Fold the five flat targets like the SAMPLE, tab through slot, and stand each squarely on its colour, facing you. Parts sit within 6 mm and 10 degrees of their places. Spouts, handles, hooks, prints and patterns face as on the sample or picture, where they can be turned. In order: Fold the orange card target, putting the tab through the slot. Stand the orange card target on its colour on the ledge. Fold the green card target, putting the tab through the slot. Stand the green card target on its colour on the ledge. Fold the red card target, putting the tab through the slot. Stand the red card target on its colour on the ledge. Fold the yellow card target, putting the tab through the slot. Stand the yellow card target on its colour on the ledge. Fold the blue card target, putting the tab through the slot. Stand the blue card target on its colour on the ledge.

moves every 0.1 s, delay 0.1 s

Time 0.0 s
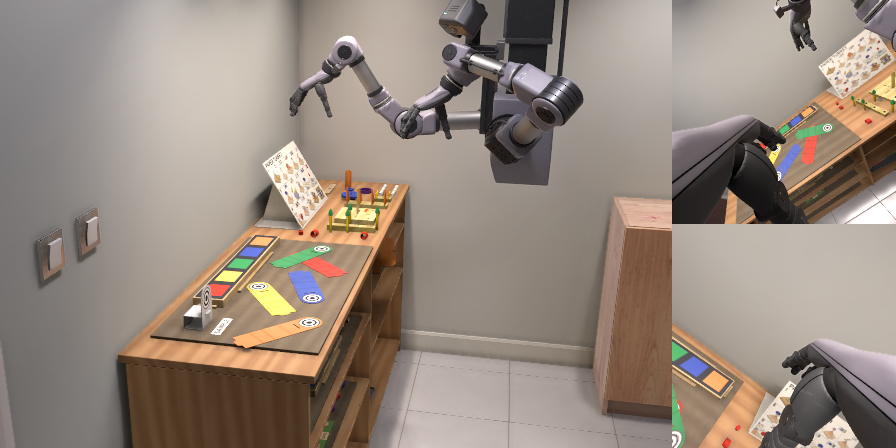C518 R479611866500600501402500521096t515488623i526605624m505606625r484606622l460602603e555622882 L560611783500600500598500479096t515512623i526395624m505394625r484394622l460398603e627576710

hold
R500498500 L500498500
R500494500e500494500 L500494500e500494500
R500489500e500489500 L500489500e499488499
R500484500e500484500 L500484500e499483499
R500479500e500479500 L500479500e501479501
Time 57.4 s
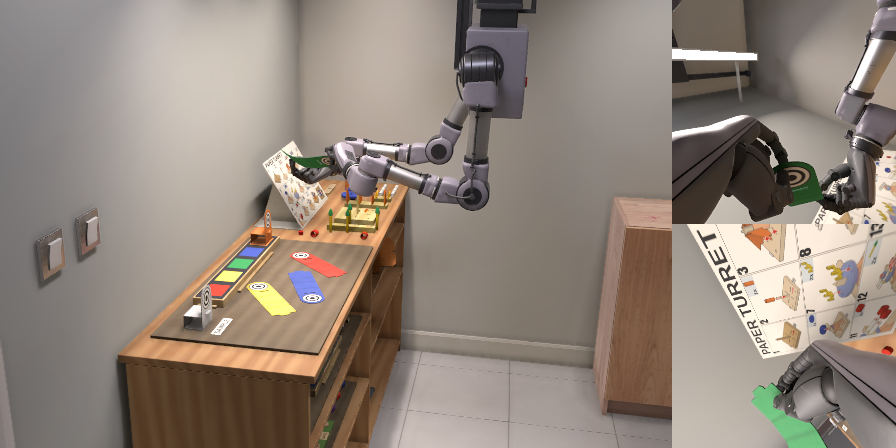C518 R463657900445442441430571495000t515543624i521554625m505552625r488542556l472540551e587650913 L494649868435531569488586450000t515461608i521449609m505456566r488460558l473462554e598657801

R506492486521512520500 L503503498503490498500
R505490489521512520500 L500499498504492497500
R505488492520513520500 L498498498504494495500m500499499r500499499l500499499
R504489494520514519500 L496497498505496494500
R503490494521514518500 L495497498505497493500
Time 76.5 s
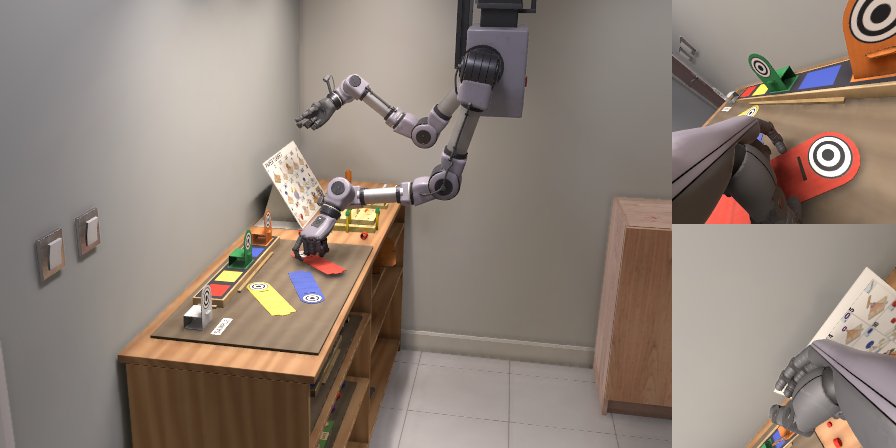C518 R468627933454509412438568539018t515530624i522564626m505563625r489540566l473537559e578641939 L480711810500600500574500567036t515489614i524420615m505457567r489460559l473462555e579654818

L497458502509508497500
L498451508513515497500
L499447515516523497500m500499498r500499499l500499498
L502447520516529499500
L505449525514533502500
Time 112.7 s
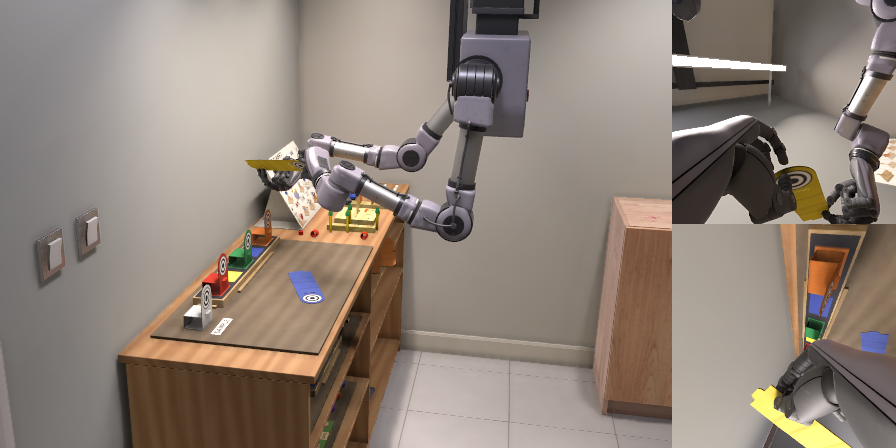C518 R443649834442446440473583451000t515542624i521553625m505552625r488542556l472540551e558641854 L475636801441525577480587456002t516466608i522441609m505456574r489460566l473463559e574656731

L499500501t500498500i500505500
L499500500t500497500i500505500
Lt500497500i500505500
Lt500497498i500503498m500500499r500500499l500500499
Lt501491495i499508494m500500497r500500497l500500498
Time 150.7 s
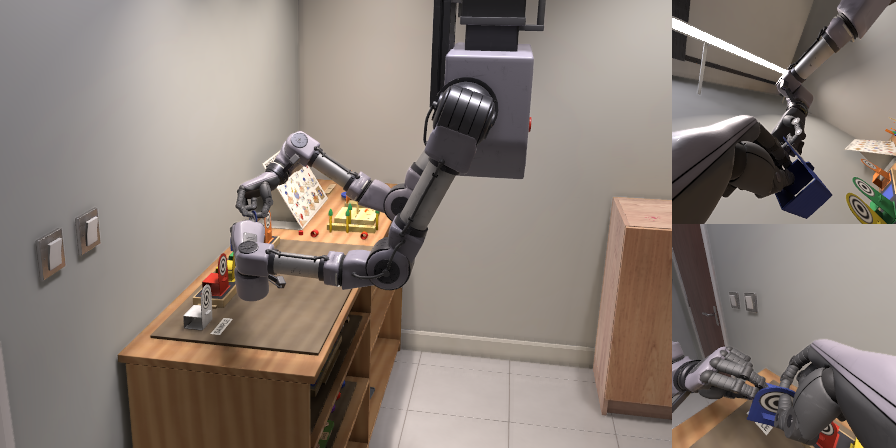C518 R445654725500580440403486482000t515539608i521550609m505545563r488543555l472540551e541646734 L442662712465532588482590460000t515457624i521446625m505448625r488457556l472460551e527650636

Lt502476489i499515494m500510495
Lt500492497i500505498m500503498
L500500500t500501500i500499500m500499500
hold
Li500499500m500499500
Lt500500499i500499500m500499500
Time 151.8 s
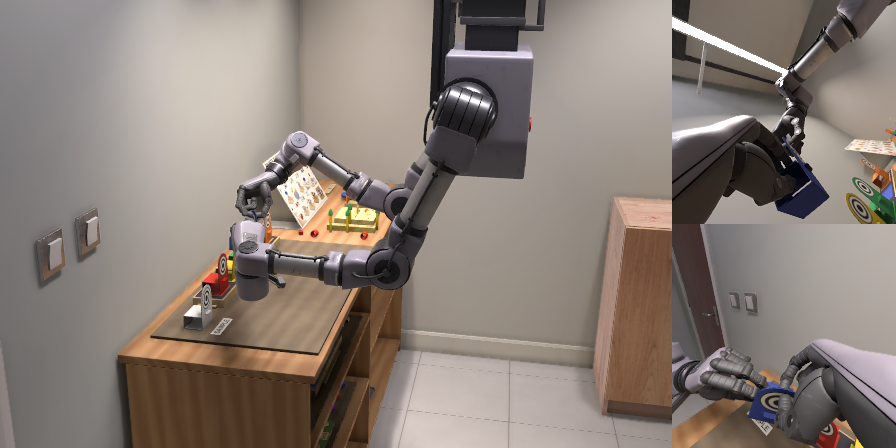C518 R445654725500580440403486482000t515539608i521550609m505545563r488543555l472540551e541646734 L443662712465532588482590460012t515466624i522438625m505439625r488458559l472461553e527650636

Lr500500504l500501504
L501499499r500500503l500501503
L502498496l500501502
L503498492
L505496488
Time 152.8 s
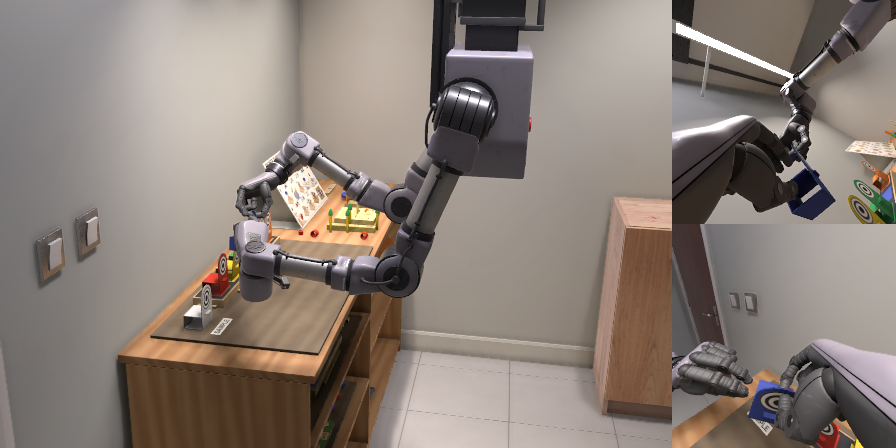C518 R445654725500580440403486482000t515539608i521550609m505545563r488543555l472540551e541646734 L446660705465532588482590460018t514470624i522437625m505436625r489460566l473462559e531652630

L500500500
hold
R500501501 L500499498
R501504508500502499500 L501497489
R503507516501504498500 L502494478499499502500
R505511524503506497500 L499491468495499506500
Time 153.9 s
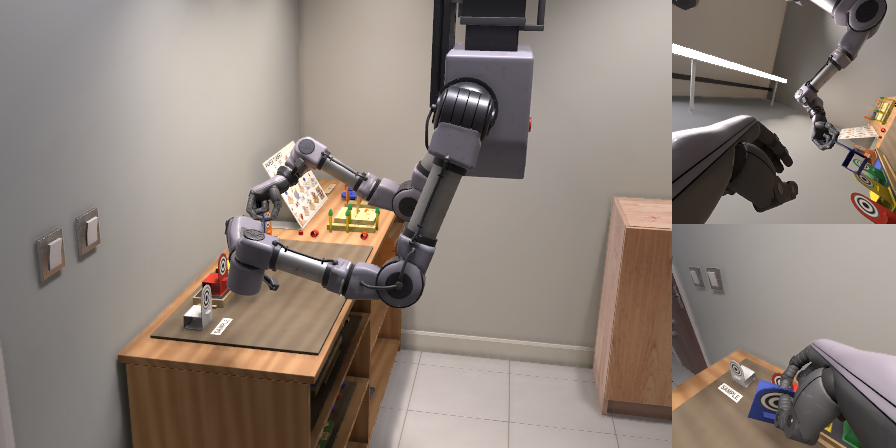C518 R450664750497585447400497500000t515539608i521550609m505545563r488543555l472540551e548648748 L441653684456539581469579446018t514470624i522437625m505436625r489460566l473462559e530651613

R514514554507511495500 L493497492497500504500
R513511554507511496500 L497499496498500502500
R514509554507511496500
R513507554507511497500 L500500500
R512505555507511497500
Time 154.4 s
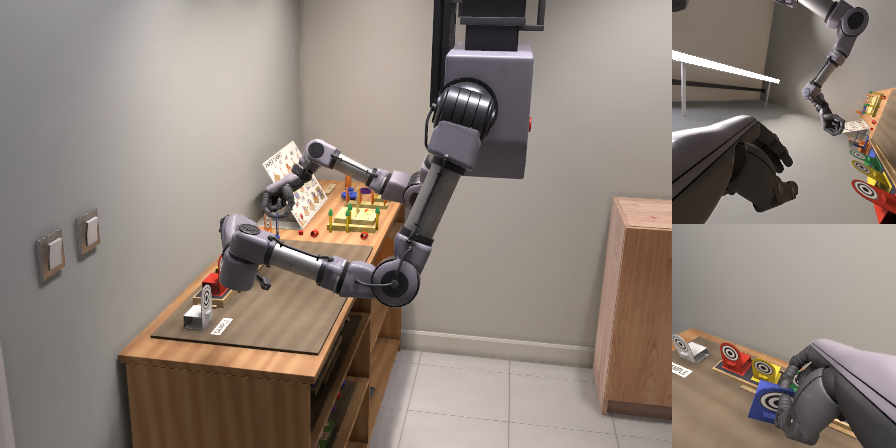C518 R457671780495591459402504521000t515539608i521550609m505545563r488543555l472540551e557647766 L438652680454540579466574442018t514470624i522437625m505436625r489460566l473462559e528649610

R511504554507511497500
R509503556508511498500
R503505553507509499500
R485511541505506499500
R467517527503504499500
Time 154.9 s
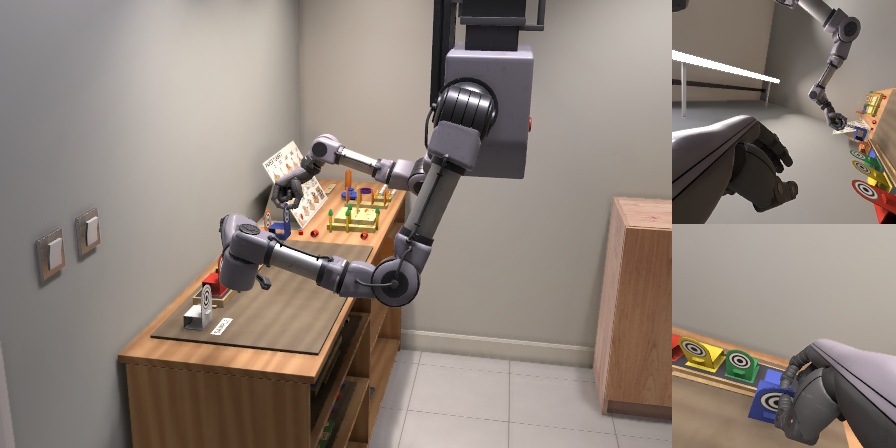C518 R461674810492596472408504539000t515539608i521550609m505545563r488543555l472540551e561641780 L438652680454540579466574443018t514470624i522437625m505436625r489460566l473462559e528649610

R458519513
R461517504501499500500
R469514500
R476509498501499500500
R484505497
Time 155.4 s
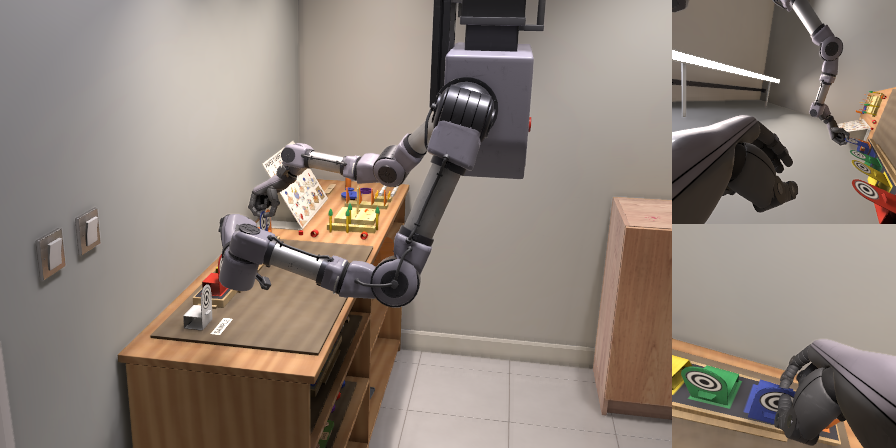C518 R442683816493596473409504540000t515539608i521550609m505545563r488543555l472540551e537632776 L438652680454540579466574442018t514470624i522437625m505436625r489460566l473462559e528649610

R491502498
hold
hold
hold
R499504500501500500500
R498508500
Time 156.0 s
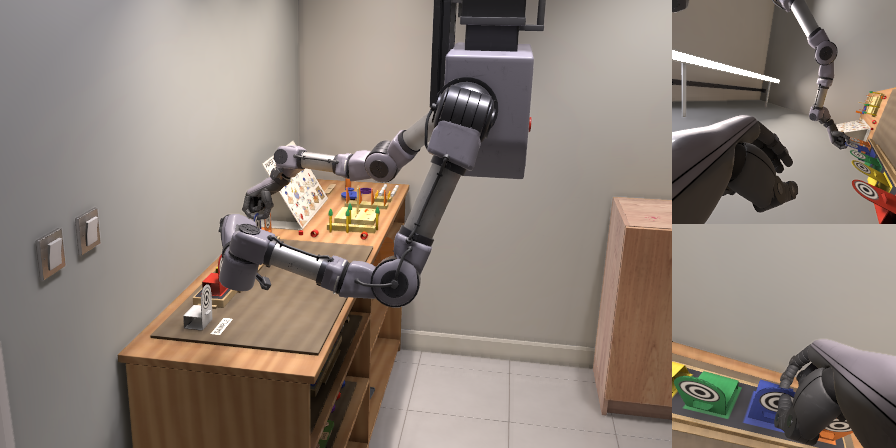C518 R439684816493596473408504540000t515539608i521550609m505545563r488543555l472540551e532628774 L438652680454540579466574443018t514470624i522437625m505436625r489460566l473462559e528649610

R499510499
R499509499
R499507500501500500500
R499505500
R500503500
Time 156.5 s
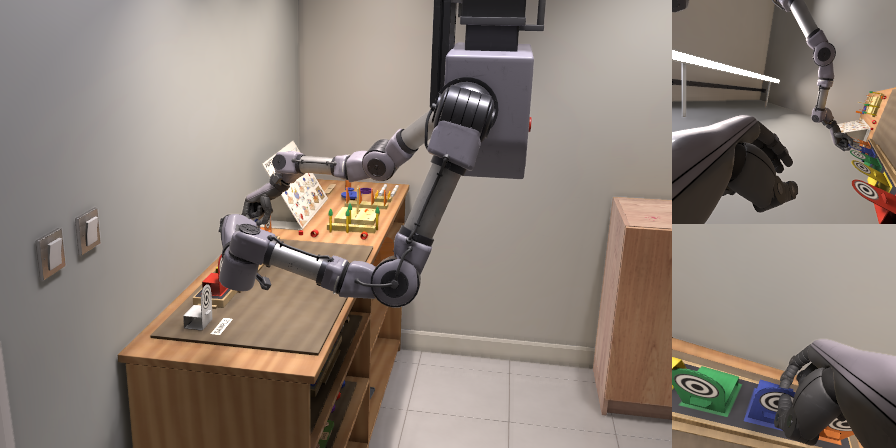C518 R438689816493596475408504540000t515539608i521550609m505545563r488543555l472540551e530627773 L438652680454540579466574443018t514470624i522437625m505436625r489460566l473462559e528649610

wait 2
Rt503510495i499490494
Rt500500501i500499500
Rt500499500i500501500
Rt500499500
Rt500499500i500501500
Rt500499500i500501500
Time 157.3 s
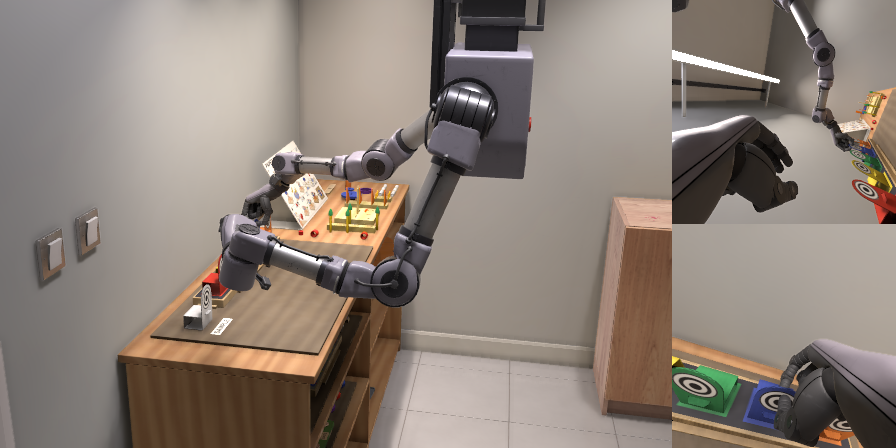C518 R438689816493597475408503540000t515538608i521552610m505545563r488543555l472540551e529627773 L438652680454540579466574443018t514470624i522437625m505436625r489460566l473462559e528649610

Rt500494500i501506500m500500501
Rt500492501i501510500m500499505r500498505l500499504
Rt501494500i501508500m500500506r500499505l501497505
Rt500499500i500503500m500500506r500500506l501498506
Rm500500506r500499505l500499505
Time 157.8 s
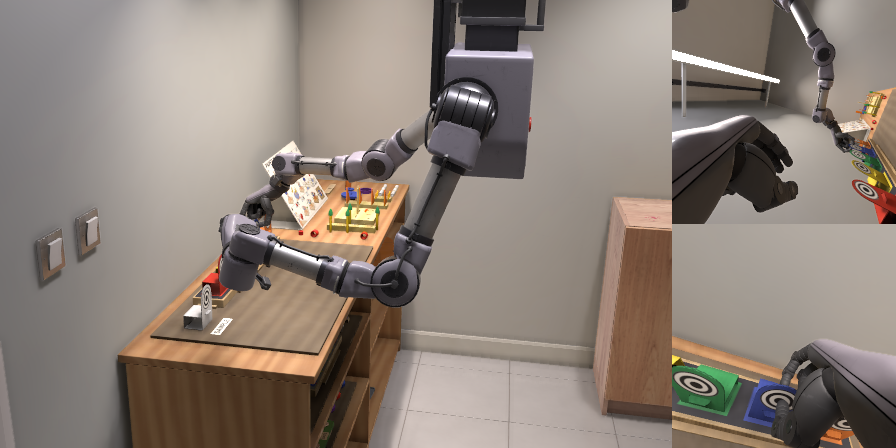C518 R438689816493597475408503540007t516531609i522561610m505544568r488542560l473538555e529627773 L438652680454540579466574443018t514470624i522437625m505436625r489460566l473462559e528649610

Rt500502500m500499505r500499505
R500497500m500499505r500498504l500500502
R500491500m500500504l500500501
R500487501m500500503
R500486502m500500501
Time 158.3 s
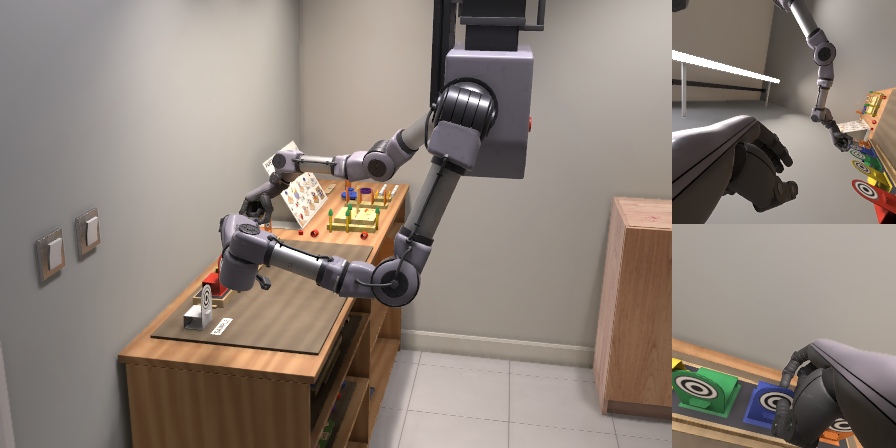C518 R438687816493597475408503540004t515532609i522560609m505543575r489540566l473538559e530627773 L438652680454540579466574443018t514470624i522437625m505436625r489460566l473462559e528649610

R499489501
Rm500500499
R500499500
hold
hold
R500493500t500497500i500504500
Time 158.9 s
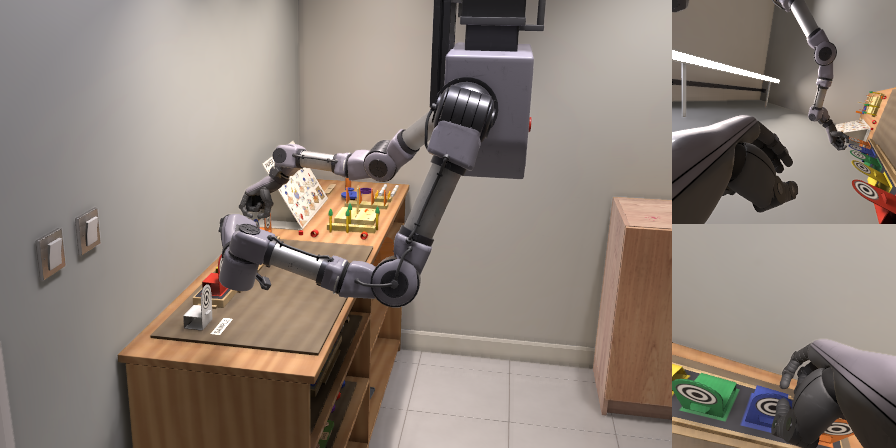C518 R438683816493597475408503540004t515533609i522560609m505543574r489540566l473538559e531627774 L438652680454540579466574443018t514470624i522437625m505436625r489460566l473462559e528649610

R501485500t500493500i501507500
R506477500t500490500i501510500
R513473500t500491499i501511500
R523473500499501500500t500490501i501510500
R533473501499502501500
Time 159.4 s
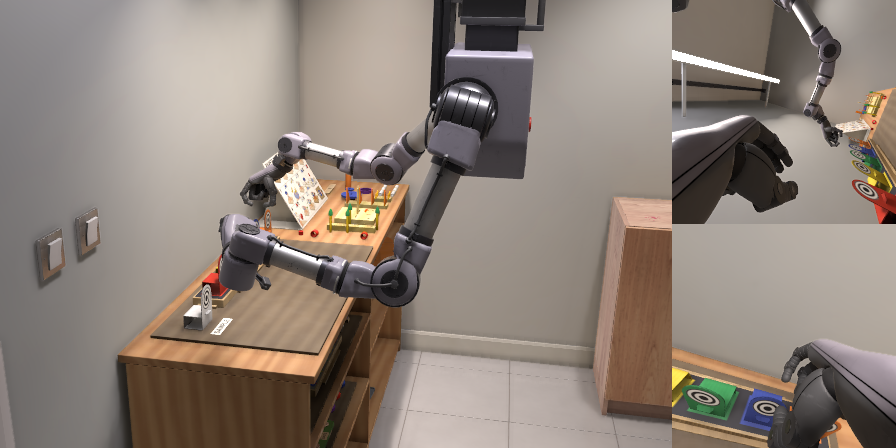C518 R442672816492597475409503540020t515523608i523572610m505543574r489540566l473538559e536630776 L438652680454540579466574443018t514470624i522437625m505436625r489460566l473462559e528649610

R538474498t500495500
R537475494
R532479490
R528483489499499499500
R522487489499498499500
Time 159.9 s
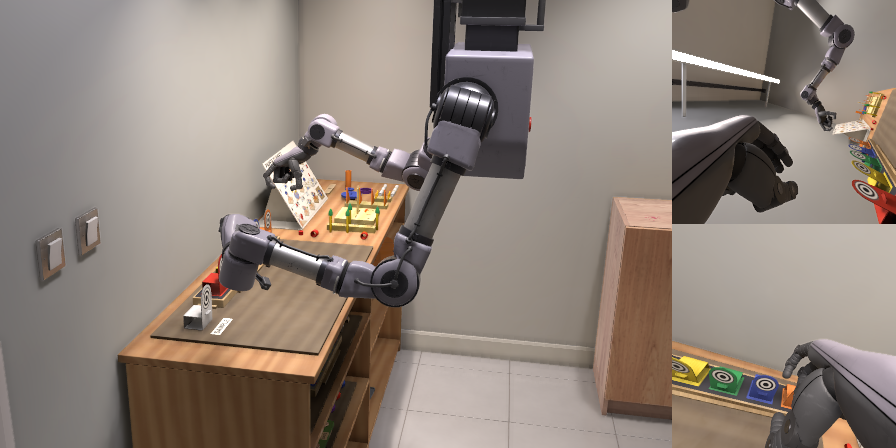C518 R461659813491597476409502542028t515517608i524576610m505543574r489540566l473538559e558637784 L438652680454540579466574443018t514470624i522437625m505436625r489460566l473462559e527649610

R515491491499498499500
R508495494
R504498498
R502499499
hold
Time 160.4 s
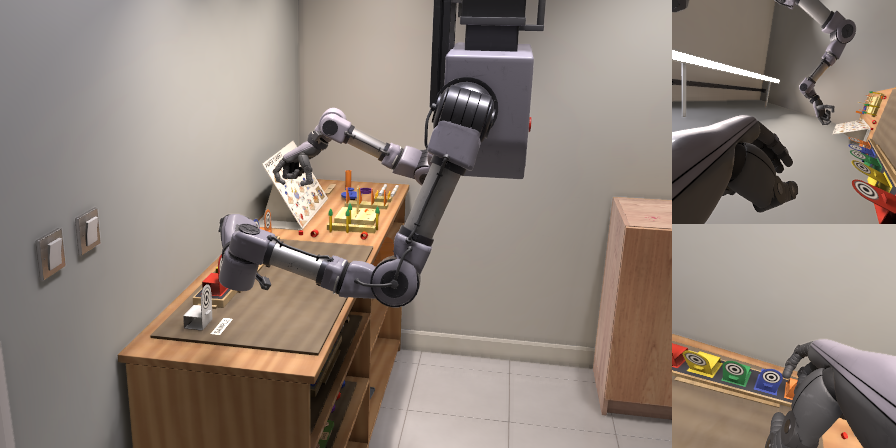C518 R467655810493596475409504540028t515517608i524576610m505543574r489540566l473538559e566636788 L438652680454540579466574443018t514470624i522437625m505436625r489460566l473462559e528649610

hold
hold
hold
hold
hold
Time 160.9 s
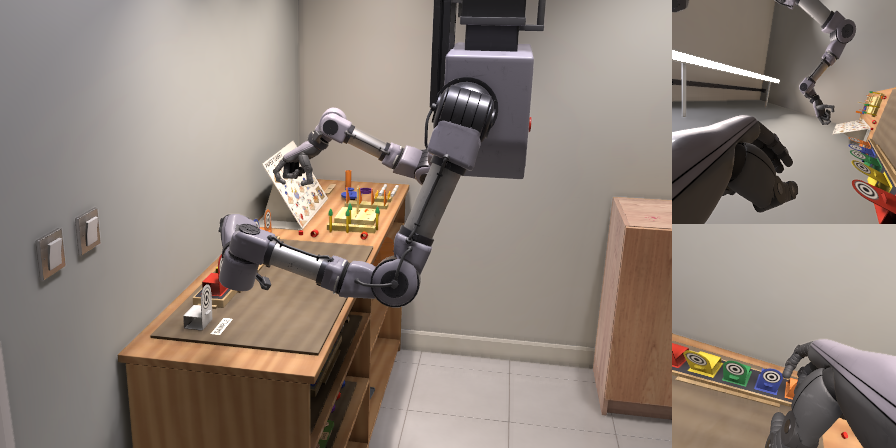C518 R467655810493596475409504540028t515517608i524576610m505543574r489540566l473538559e566636789 L438652680454540579466574443018t514470624i522437625m505436625r489460566l473462559e528649610

hold
hold
hold
hold
hold
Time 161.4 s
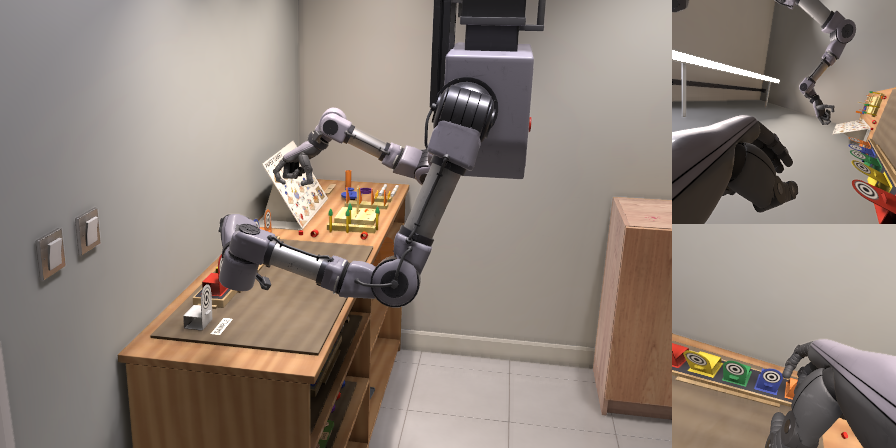C518 R467655810493596475409504540028t515517608i524576610m505543574r489540566l473538559e566636789 L438652680454540579466574443018t514470624i522437625m505436625r489460566l473462559e528649610

done
